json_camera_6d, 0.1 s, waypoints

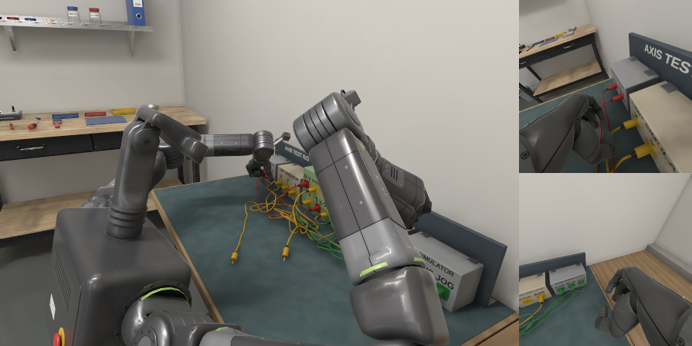R 218 73 560, 13 67 74, 95 13 -28, 13, tips 17 27 106, 18 67 108, 6 44 75, -10 40 67, -21 39 60. L 28 25 1272, 29 82 50, 51 32 -80, 14, tips 18 -27 106, 18 -67 108, 6 -44 74, -10 -40 66, -21 -39 60. Base. Camera 531, 2 -94 -35
{"right": {"position": [0.218, 0.073, 0.560], "rotation": [0.287, -0.734, 0.615, 0.949, 0.133, -0.285], "gripper": 0.013, "thumb": [0.017, 0.027, 0.106], "index": [0.018, 0.067, 0.108], "middle": [0.006, 0.044, 0.075], "ring": [-0.010, 0.040, 0.067], "little": [-0.021, 0.039, 0.060]}, "left": {"position": [0.028, 0.025, 1.272], "rotation": [0.813, -0.485, 0.322, 0.506, 0.316, -0.803], "gripper": 0.014, "thumb": [0.018, -0.027, 0.106], "index": [0.018, -0.067, 0.108], "middle": [0.006, -0.044, 0.074], "ring": [-0.010, -0.040, 0.066], "little": [-0.021, -0.039, 0.060]}, "base": [0.000, 0.000, 0.000]}

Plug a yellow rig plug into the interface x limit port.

{"right": {"position": [0.218, 0.072, 0.560], "rotation": [0.297, -0.733, 0.612, 0.946, 0.136, -0.296], "gripper": 0.014, "thumb": [0.017, 0.027, 0.106], "index": [0.017, 0.067, 0.108], "middle": [0.006, 0.044, 0.074], "ring": [-0.010, 0.040, 0.066], "little": [-0.021, 0.039, 0.060]}, "left": {"position": [-0.009, 0.035, 1.200], "rotation": [0.910, -0.402, 0.105, 0.258, 0.349, -0.901], "gripper": 0.014, "thumb": [0.018, -0.027, 0.106], "index": [0.018, -0.067, 0.108], "middle": [0.006, -0.044, 0.073], "ring": [-0.010, -0.040, 0.066], "little": [-0.021, -0.038, 0.059]}, "base": [0.000, 0.000, 0.000]}
